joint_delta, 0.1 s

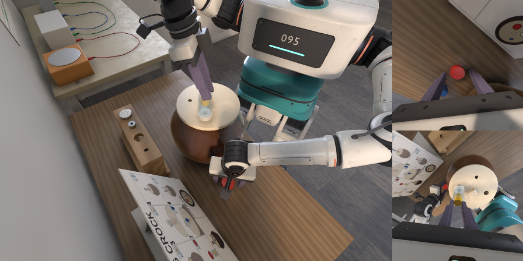R joints 135 44 -112 105 -42 82 125, 375 -128 1054, -10 29 -95, -94 -35 0, 24. L joints 91 8 -113 79 -73 68 -94, 432 0 740, -17 -6 -98, 35 -94 0, 72. Torso joints 286. Base. Camera 748 75 1441, -51 -33 -80, -53 85 -1

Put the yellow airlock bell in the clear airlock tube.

R498502499504498497501477 L497500498499497497500500 B500500500
